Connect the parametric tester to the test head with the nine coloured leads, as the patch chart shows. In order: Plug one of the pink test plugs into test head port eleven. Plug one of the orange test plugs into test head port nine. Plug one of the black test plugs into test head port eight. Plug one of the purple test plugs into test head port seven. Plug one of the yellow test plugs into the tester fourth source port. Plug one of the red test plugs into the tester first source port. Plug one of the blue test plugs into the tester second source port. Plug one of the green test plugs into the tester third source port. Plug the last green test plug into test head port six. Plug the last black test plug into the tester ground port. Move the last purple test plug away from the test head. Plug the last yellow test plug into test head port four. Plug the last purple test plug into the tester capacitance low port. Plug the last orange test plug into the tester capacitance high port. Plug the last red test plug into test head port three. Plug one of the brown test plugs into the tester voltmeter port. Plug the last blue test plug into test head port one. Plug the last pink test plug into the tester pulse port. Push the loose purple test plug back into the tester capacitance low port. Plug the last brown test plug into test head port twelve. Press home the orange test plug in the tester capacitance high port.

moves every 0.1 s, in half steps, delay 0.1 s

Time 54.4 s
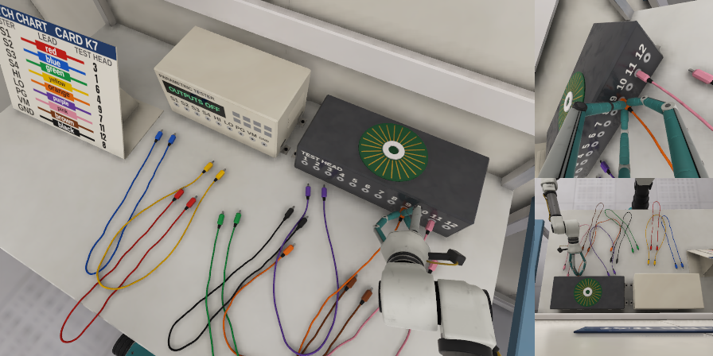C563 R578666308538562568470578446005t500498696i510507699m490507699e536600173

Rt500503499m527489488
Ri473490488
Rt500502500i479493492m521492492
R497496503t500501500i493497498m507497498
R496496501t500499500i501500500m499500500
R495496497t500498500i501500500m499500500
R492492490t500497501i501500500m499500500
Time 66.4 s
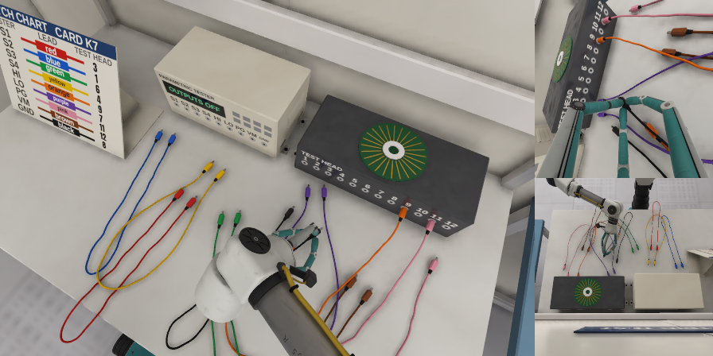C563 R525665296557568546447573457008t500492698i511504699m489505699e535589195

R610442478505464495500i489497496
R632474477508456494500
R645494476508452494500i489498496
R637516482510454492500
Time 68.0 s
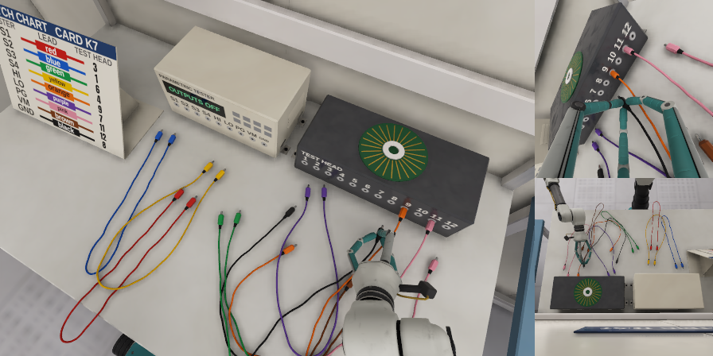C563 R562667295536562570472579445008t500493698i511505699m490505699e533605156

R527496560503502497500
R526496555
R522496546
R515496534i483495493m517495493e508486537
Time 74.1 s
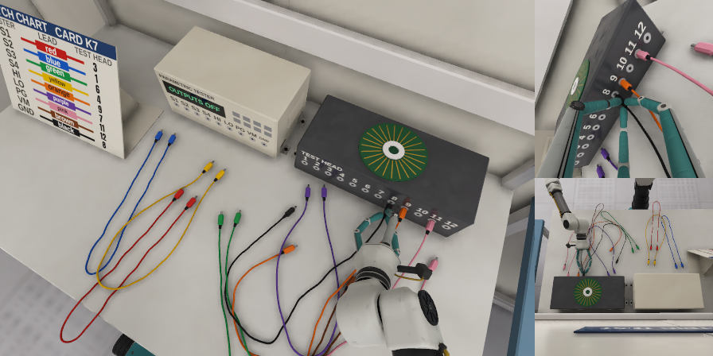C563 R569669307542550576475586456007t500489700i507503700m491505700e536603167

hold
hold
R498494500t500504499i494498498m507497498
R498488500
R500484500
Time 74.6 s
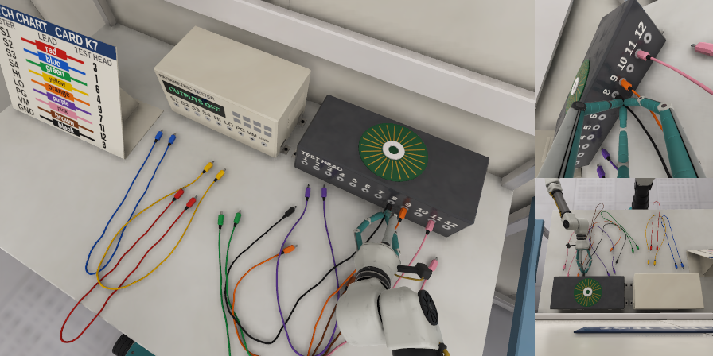C563 R569669307542550576475586456003t500492699i507503699m492503700e536603167

R500484500m507497497
R499486504t500503499i493497498m508496497
R501490506t500504499i492496497m509496497
R500492508m510495496
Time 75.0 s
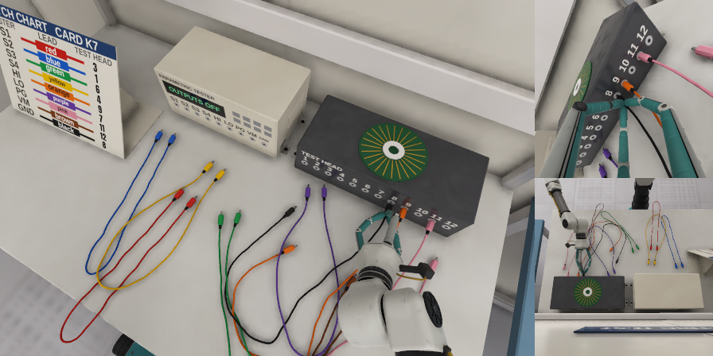C563 R569667307542550576475586456002t500494699i507503699m492504700e536603167

R502494511t500504498i491495496
hold
hold
hold
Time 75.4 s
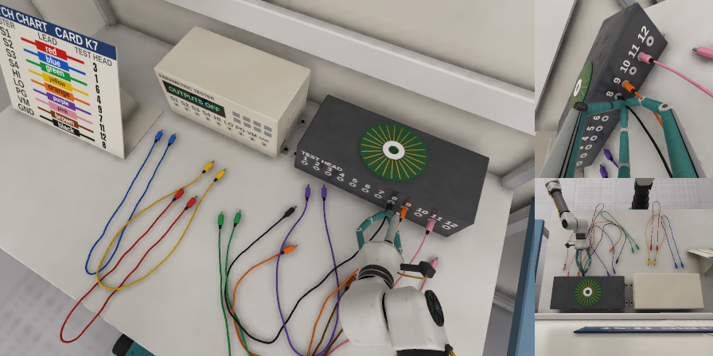C563 R569667308542551575475586456002t500497697i507505699m492505699e536603167

R502494509
R502492511502500498500
R503492513
R503492515t500502500
R503492513
hold
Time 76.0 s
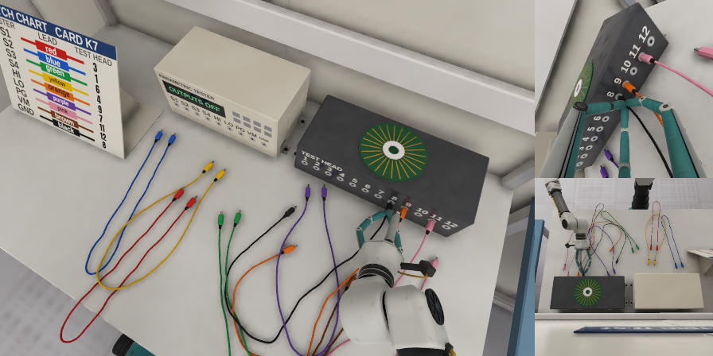C563 R569666308542551575475586456002t500497697i507506699m493507699e536603168

hold
R503492513
R505492515
R504490517
R506490518
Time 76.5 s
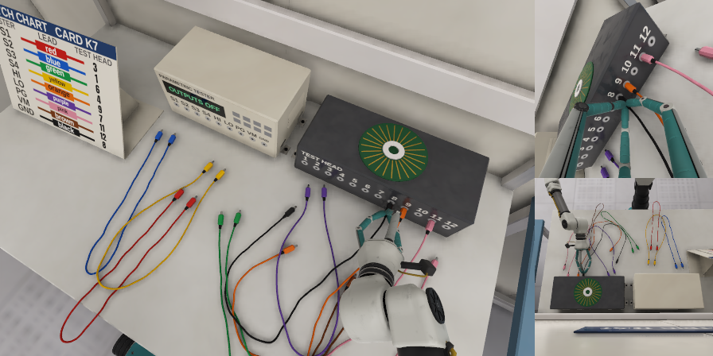C563 R569666308542551575475586456002t500498697i508507699m492507699e536603168

hold
R503494513
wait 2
R502494509t500500499i491493497m509493497
R499496506t500494501i497497499m503496499
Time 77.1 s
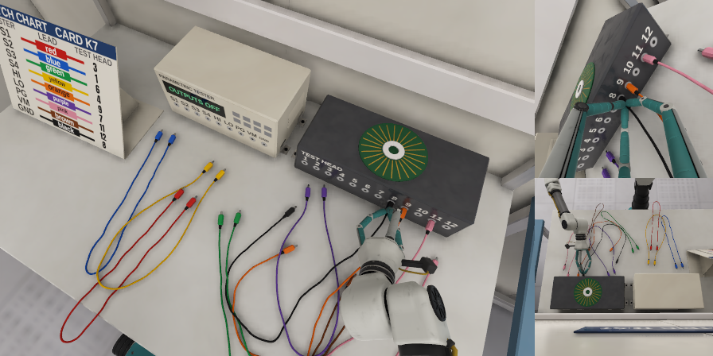C563 R570666309542551575475586456002t500498698i508506699m492507699e536602169

R498496502t500488502i504501500m496500500
R496496499t500487502i507502500m493502500e499498494
R494488492i507502500m493502500e499494487
R488478483t500498500
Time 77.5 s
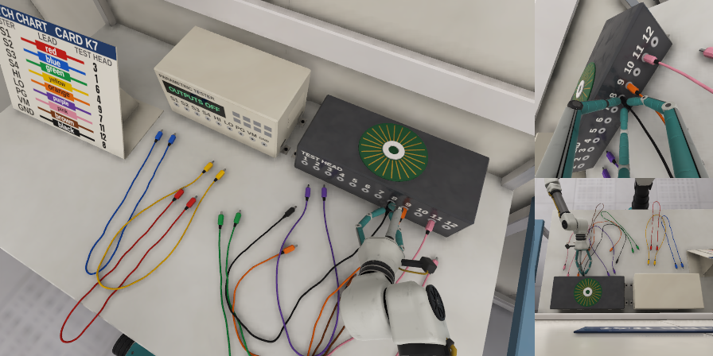C563 R570666310542550576475587456017t500485699i512507699m488507699e536602169

R482464471t500495500i505503500m495503500
R477456468500498500500t500492500i506504500m494504500
R460458476493486503500t500493500
R443468489487474503500
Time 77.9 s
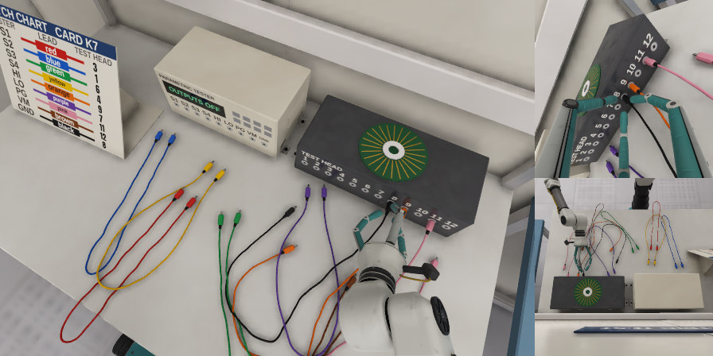C563 R567660305541550576476587456032t500478699i519511699m481511699e535602164

R431478505483464504500
R427486516480460506500
R423488523480456506500
R421494529480456506500
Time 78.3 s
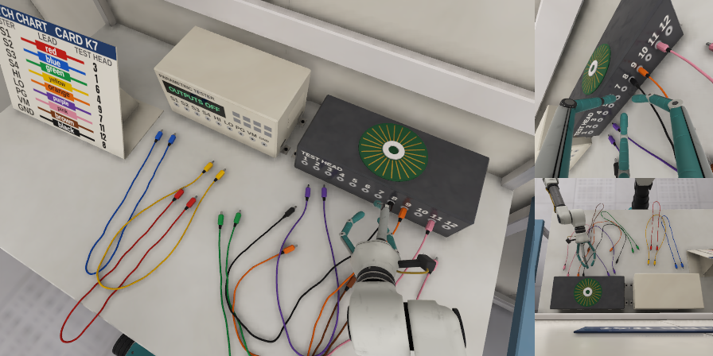C563 R556658306526559577483581444035t500476699i521512699m479512699e534602162

R425514540482460506500
R429534549487468505500
R444546549491478504500e510490564
R460546540
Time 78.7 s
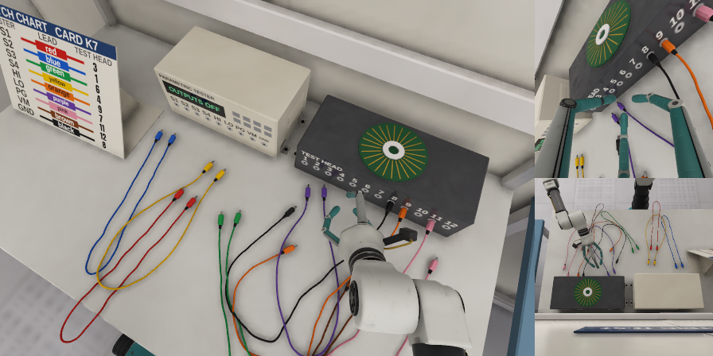C563 R544662312508567574493575434035t500476699i521512699m479512699e536600169

R474530525
hold
hold
hold
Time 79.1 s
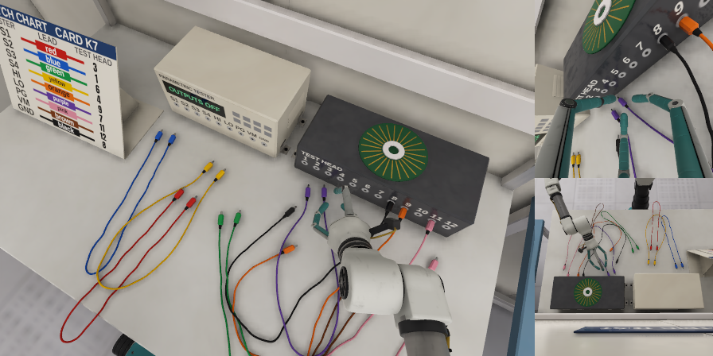C563 R540667317505568574495574433035t500476699i521512699m479512699e537599176

R496498499
hold
R494502507t500505500i497498500m504497500
R487506520500502498500
R480516534i497498500
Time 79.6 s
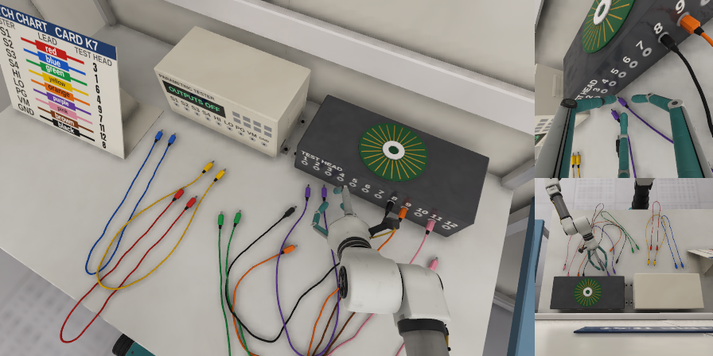C563 R540667317505567574495574433031t500479699i519511699m481511699e537599176

R475524546498504498500t500502499i497498499m503498499
R476528542t500506498i492495498m508496498
R483530531t500501500i499500500m501500500
R488530516t500503500i496498499m504498499
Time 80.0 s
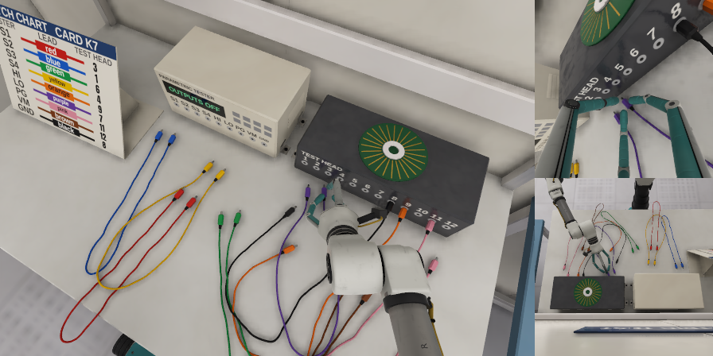C563 R537672324507568573494573432017t500484698i513508698m488507698e537597184

R492528506t500497502i503502502m496502502
R494524501m497502501
hold
R496506499500500500500t500505500i496498500m504498500
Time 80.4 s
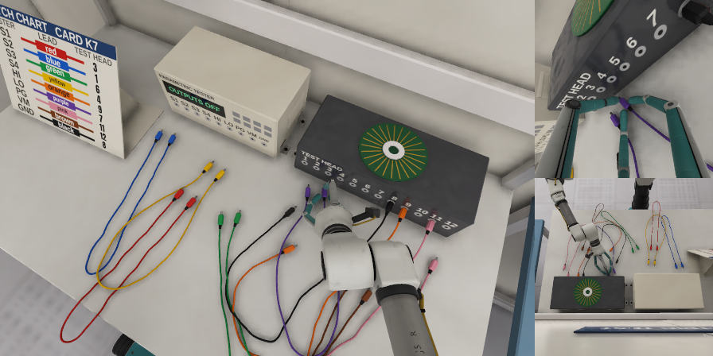C563 R536676325507568573494573432023t500482700i515509700m485509699e537598188

R496502499m504498500
Rt500506500i496497500m504498500
R498502500t500505500i496498500m504498500
Rt500503499i496498499m504498499
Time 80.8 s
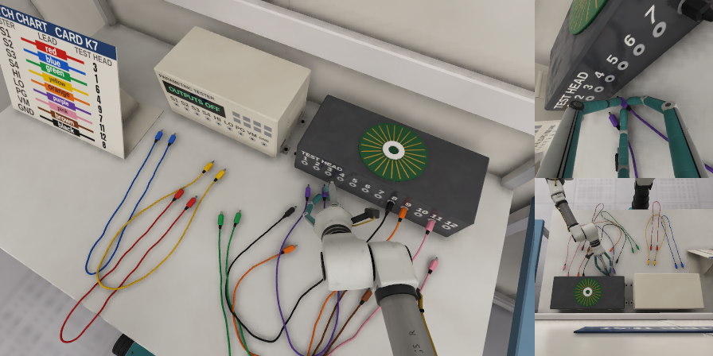C563 R536677325507568573494573432013t500488700i512506700m488506699e537598188

Rt500506497i491496496m509496496
R496500499t500506497i490495496m510496496
Ri491496496m510496496
hold
Rt500504499i491497497
Rm510497497
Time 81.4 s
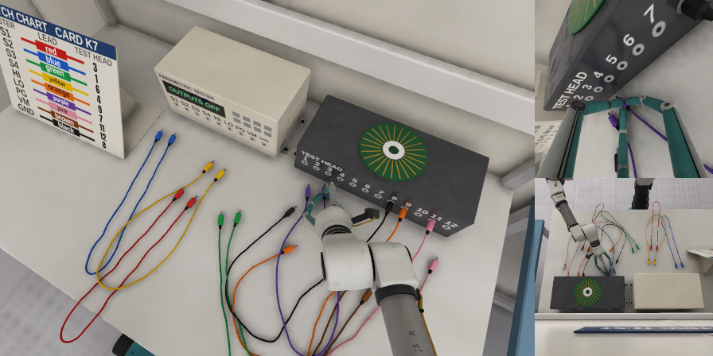C563 R536677325507568573494573432008t500491698i511504699m489505699e537598188

hold
R494494499
R492478492
R488456483
R480424469t500503499i490497497e498480456
R475402455500502500500m511497496
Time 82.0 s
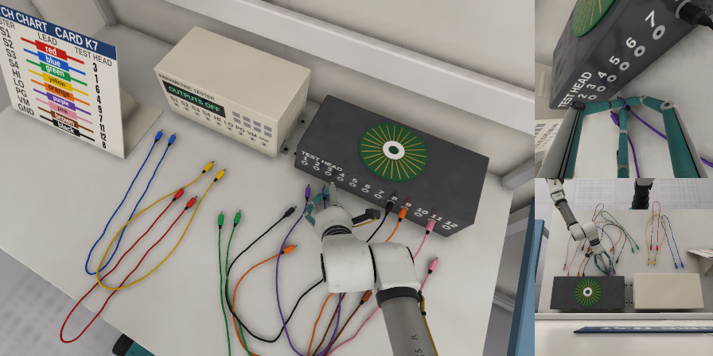C563 R535674324507568573494573432008t500493698i511504699m489505699e537598186

R483394439502510500500
R501402424502518498500
R527430418504530499500t500502499i491497497m509497497
R549458419507538497500m509497497
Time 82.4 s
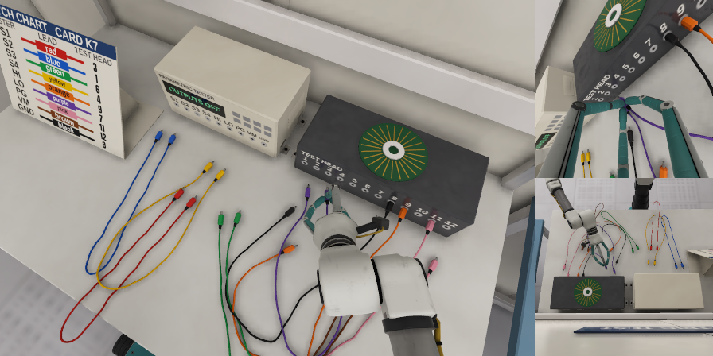C563 R535658314512567573490574434006t500495697i511503699m489504698e536595175

R565482421507544497500
R572498428507546497500
R569524442507542497500
R562550461505536497500
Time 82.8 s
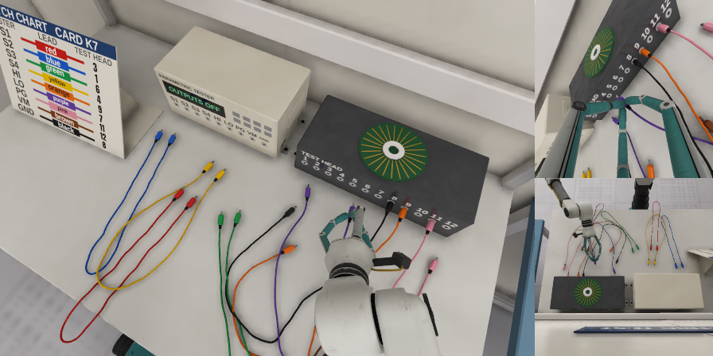C563 R546655301529564571476577441005t500495697i511503699m489503698e534598163

R545562482502524498500
R527558498
R511538505
hold
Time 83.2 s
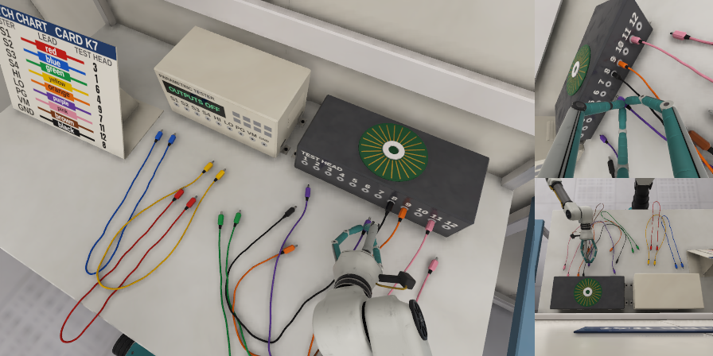C563 R554665298539563568469578446005t500495697i511503699m489503698e534601161

hold
R496500499
hold
hold
R477496493
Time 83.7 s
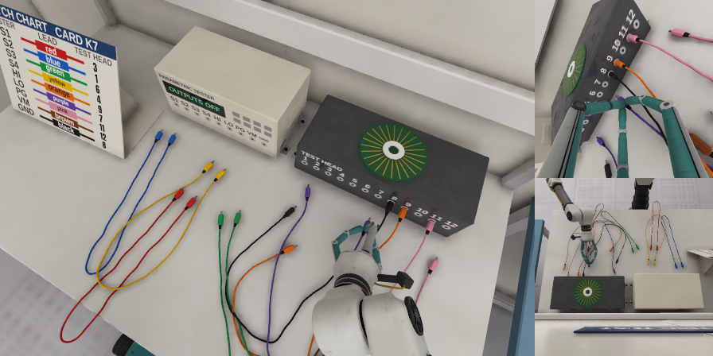C563 R555667298539563568469578446005t500495697i511503699m489503698e535601163

R456498488498502502500e500496498
R428504483493502503500e502494502
R412512482491502504500
R423530486493500505500
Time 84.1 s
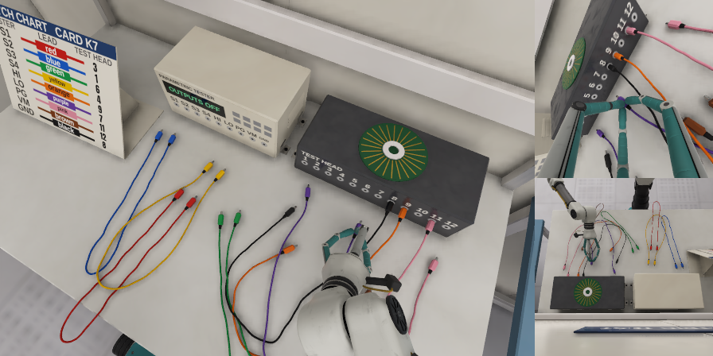C563 R548667297539564566468577445005t500495697i511503699m489503698e535600163

R447544490495500503500e504498517
R473546494
R486540497498500502500
R492524498
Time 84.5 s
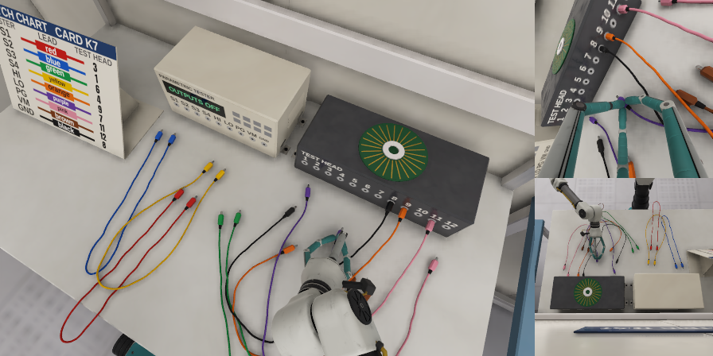C563 R540674295538566564466575443005t500495697i511503699m489503698e535600166

hold
Rt500502500i489497497m510497497
hold
hold
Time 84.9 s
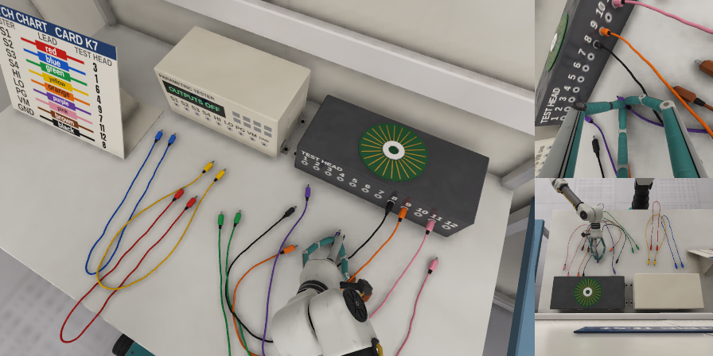C563 R539677295538567564466574442005t500496697i511502699m489503698e535600167

Rt500502499i489497496m511497497
hold
hold
R498496500
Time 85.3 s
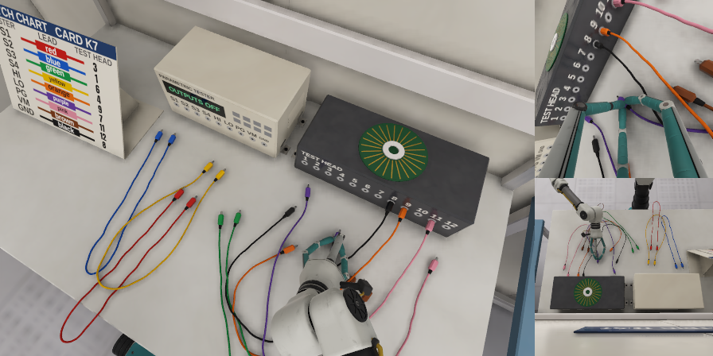C563 R539677295537567564466574442004t500497697i511502699m489503699e535600167

Rt500502500
R498496502
hold
Ri488497496m512496496
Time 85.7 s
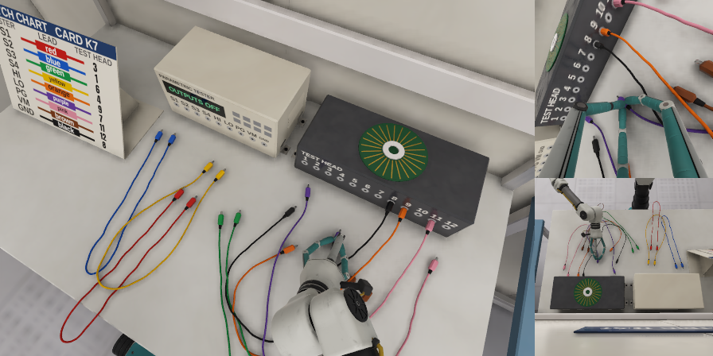C563 R539676295537567564466574442004t500497697i511502699m489503699e535600167

R498498500
hold
R498496498t500501500i490498497m510497497
Rt500493501i497502499m503501499
R498490498t500490502i501504500m499504500
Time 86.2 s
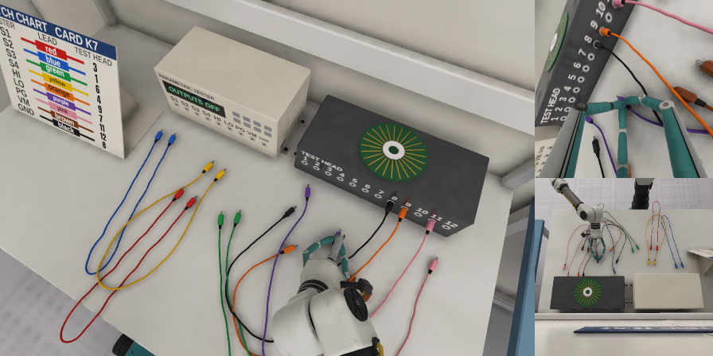C563 R540677295537567564466574442004t500497697i511502699m489503699e535600167

R498482500t500483502i507508500m493507500
R497466497t500493501i503505500m497504500
R494444492t500492500i507505500m493505500
R492422480500498500500t500494500i505503500m495504500
